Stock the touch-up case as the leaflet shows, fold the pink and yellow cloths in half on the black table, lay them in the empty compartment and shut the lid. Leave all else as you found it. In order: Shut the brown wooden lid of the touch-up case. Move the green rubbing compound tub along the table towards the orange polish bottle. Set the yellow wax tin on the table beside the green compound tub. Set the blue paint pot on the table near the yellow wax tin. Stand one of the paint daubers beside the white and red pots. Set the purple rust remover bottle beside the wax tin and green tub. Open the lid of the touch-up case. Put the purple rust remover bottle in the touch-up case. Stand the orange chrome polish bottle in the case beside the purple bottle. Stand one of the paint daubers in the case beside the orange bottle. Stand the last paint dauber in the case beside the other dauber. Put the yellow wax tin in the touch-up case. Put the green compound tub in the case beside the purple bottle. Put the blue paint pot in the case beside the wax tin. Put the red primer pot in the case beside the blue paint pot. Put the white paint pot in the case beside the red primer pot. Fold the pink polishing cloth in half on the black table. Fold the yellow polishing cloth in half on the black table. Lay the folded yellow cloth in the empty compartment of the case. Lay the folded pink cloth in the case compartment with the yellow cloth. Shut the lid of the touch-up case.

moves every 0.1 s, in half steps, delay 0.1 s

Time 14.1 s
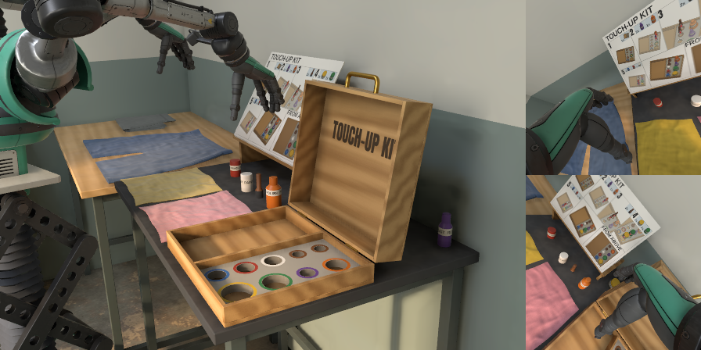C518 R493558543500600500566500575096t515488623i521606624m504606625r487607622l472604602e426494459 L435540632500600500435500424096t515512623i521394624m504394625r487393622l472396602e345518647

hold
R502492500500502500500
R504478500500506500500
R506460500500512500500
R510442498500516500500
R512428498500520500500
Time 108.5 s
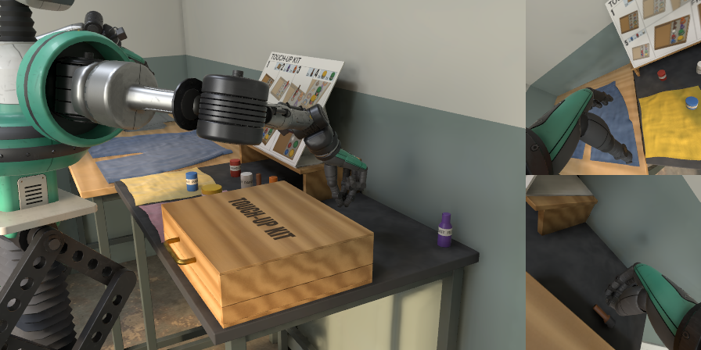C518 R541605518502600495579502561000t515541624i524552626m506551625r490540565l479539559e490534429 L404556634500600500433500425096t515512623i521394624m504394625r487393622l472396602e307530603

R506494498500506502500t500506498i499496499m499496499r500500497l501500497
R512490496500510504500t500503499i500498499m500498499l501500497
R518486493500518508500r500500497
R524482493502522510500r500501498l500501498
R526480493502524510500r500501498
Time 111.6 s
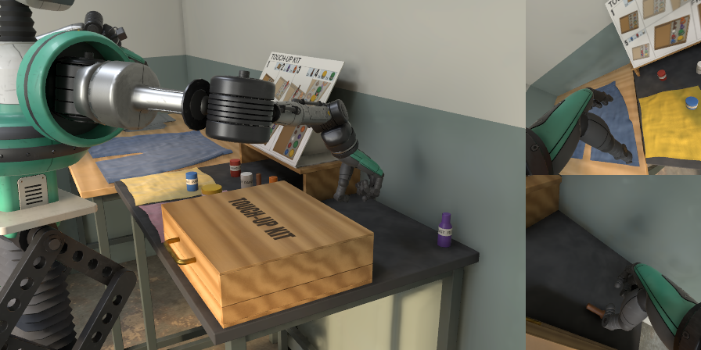C518 R548606514488599494591513539018t517524607i517570608m506544575r490540566l478539559e492535434 L404556634500600500433500425096t515512623i521394624m504394625r487393622l472396602e307530603

R500506498t500499500
R500502500t500500499
Ri500498499
Rt500503499i501496498m500500498r500500499l501500499
Rt500503500i500500499m501500500r500500501l501500500
Rt500502500i500498500m500500499r499500500
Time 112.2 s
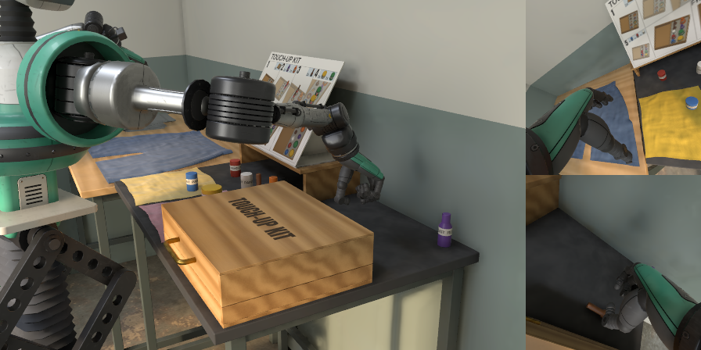C518 R548607514487599495591514539015t517524606i517566607m506544574r490540566l479539559e492535434 L404556634500600500433500425096t515512623i521394624m504394625r487393622l472396602e307530603

Ri500502501m500500501r500500501l500500501
hold
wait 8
R500502498t499496500i499504500
R500504498500500498500t498490501i498509500
R500506496500498496500t498487506i498514506
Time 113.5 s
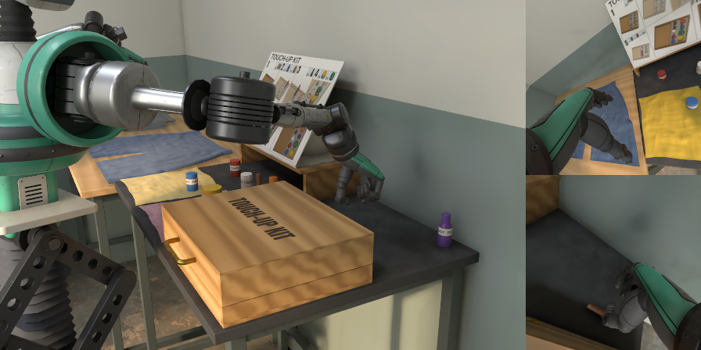C518 R548608514487599495591514539018t517524606i517570608m506544574r490540566l479539560e492535434 L404556634500600500433500425096t515512623i521394624m504394625r487393622l472396602e307530603

R498506494502498496500t498485513i498516515
R500508492502498496500t499486516i499514516
R500510494502498494500t501490511i500507509
R500510494502498494500t502495505i500503503
R500510494502498494500i500501500
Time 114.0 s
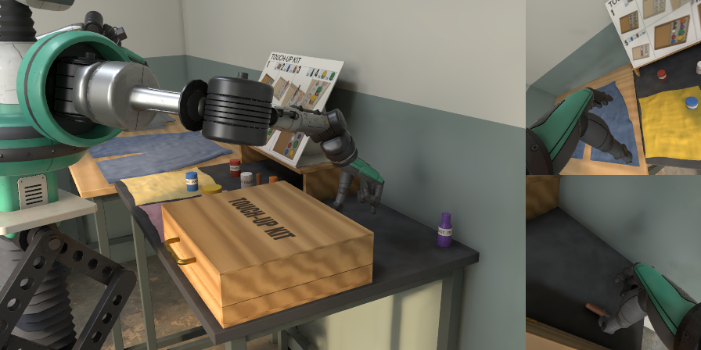C518 R548610513492600496591509541049t515503624i515591625m506544574r490540566l479539560e491535432 L404556634500600500433500425096t515512623i521394624m504394625r487393622l472396602e307530603

R500508494502500494500t501499500
R500508494502500494500t499499500
R500510494504498494500
R500510494504498494500
R500508494502498494500
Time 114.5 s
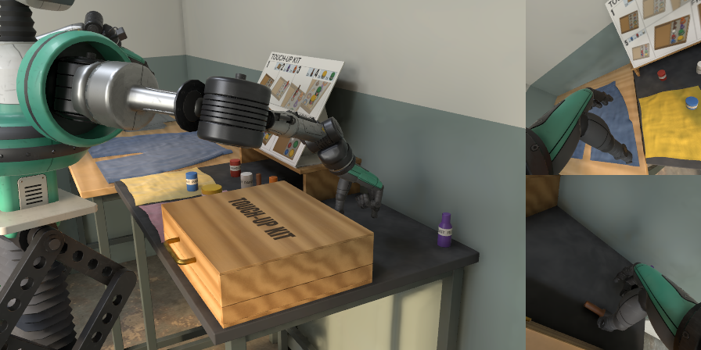C518 R549612511497600498590504543051t515502625i515592625m506544574r490540566l479539560e490535430 L404556634500600500433500425096t515512623i521394624m504394625r487393622l472396602e307530603

R500506494
R500506496502500498500
R500504496502500498500
hold
hold
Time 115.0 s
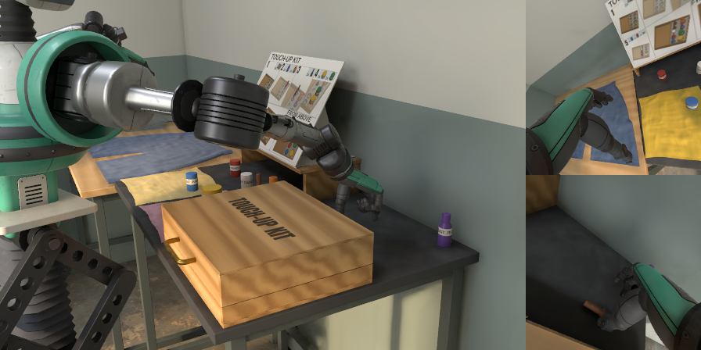C518 R549614510500600500590500543051t515502625i515592625m506544574r490540566l479539560e489535428 L404556634500600500433500425096t515512623i521394624m504394625r487393622l472396602e307530603

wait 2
R500502502
R500504502
R500508500
R500510500
R500510500
R500510500
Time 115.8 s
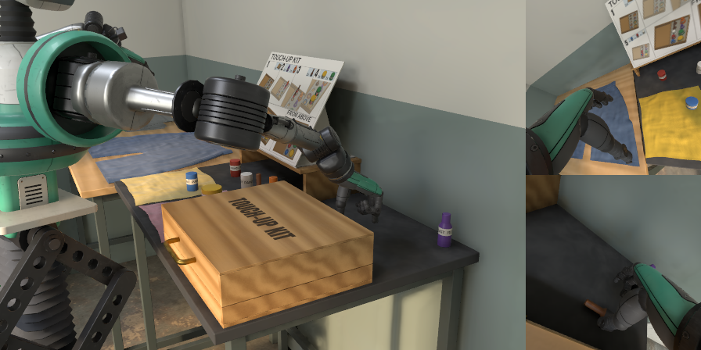C518 R549615510500600500590500543051t515502625i515592625m506544574r490540566l479539560e489536429 L404556634500600500433500425096t515512623i521394624m504394625r487393622l472396602e307530603

R500510500
R500510500
R500510500
R500512502
R500512502
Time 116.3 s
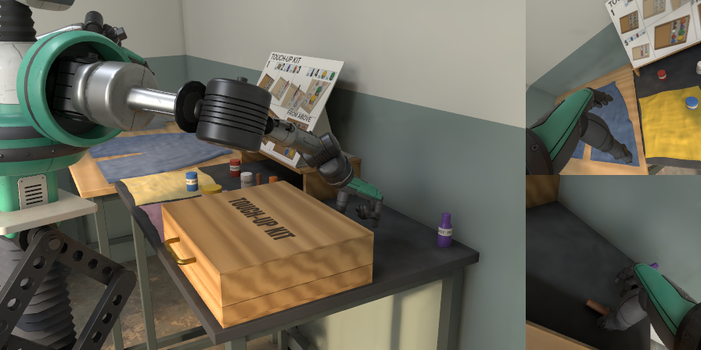C518 R549618510500600500590500543051t515502625i515592625m506544574r490540566l479539560e490536430 L404556634500600500433500425096t515512623i521394624m504394625r487393622l472396602e307530603

R500510500
R500510500500500498500
R500510500
R500510500
R502510500
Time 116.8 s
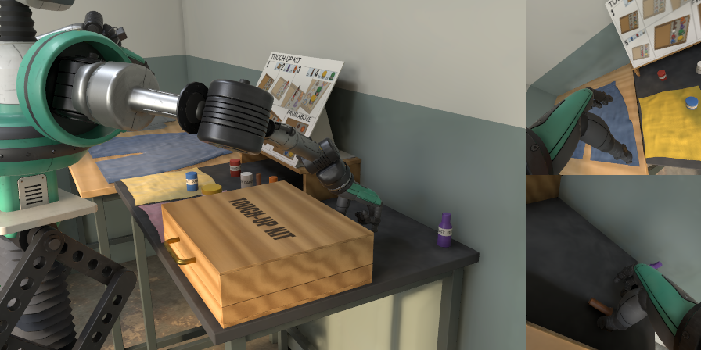C518 R549621511500600500590500543051t515502625i515592625m506544574r490540566l479539560e490537431 L404556634500600500433500425096t515512623i521394624m504394625r487393622l472396602e307530603

R502510500
R502510502
R504506502
R506502502
R508500504
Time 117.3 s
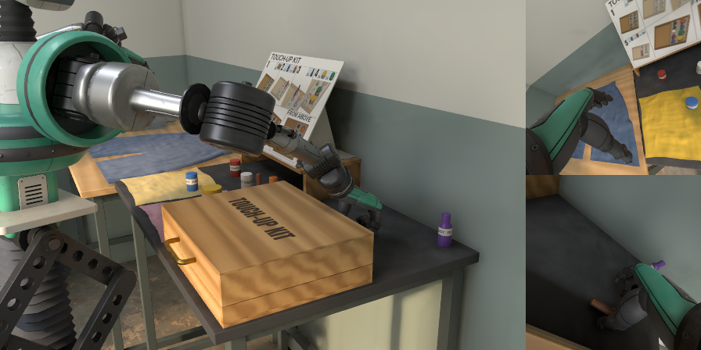C518 R550624511500600500590500543051t515502625i515592625m506544574r490540566l479539560e491538432 L404556634500600500433500425096t515512623i521394624m504394625r487393622l472396602e307530603

R510500506500498500500
R512498506
R512498504500498500500
R510498504500496500500
R510500504500496500500
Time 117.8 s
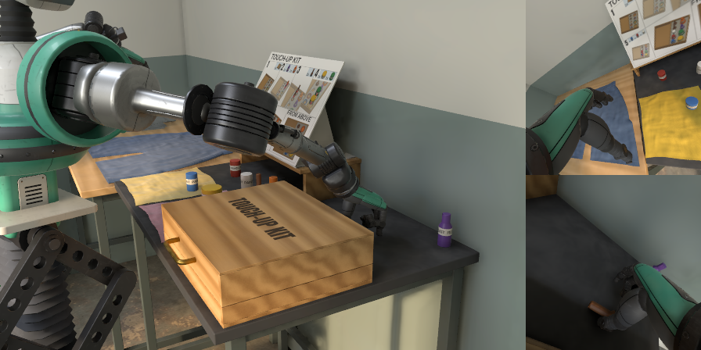C518 R552624512500600500590500544051t515502625i515592625m506544574r490540566l479539560e492539434 L404556634500600500433500425096t515512623i521394624m504394625r487393622l472396602e307530603

R510500504500496500500
R510500504
R510498504500498500500
R510498506500498500500
R510500506500496500500
